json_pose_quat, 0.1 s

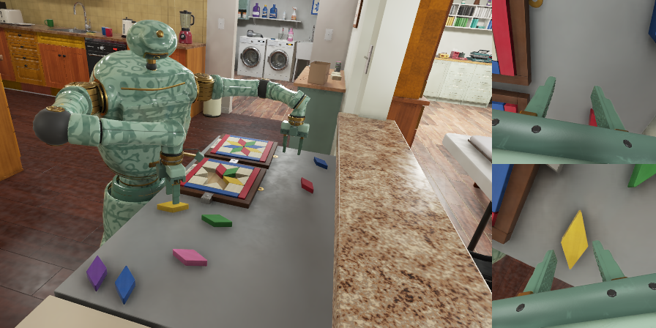R 494 -117 52, 0 0 -100, 98 -21 0, 53. L 516 448 85, 4 -3 -100, 86 50 2, 52. Base. Camera 1255 -566 592, -64 64 -43, 68 73 8
{"right": {"position": [0.494, -0.117, 0.052], "rotation": [0.000, 0.778, 0.628, -0.003], "gripper": 0.053}, "left": {"position": [0.516, 0.448, 0.085], "rotation": [0.025, 0.499, 0.866, -0.004], "gripper": 0.052}, "base": [0.000, 0.000, 0.000]}

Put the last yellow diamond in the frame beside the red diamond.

{"right": {"position": [0.494, -0.117, 0.051], "rotation": [0.000, 0.777, 0.629, -0.002]}, "left": {"position": [0.528, 0.494, 0.084], "rotation": [0.027, 0.312, 0.950, 0.003]}}
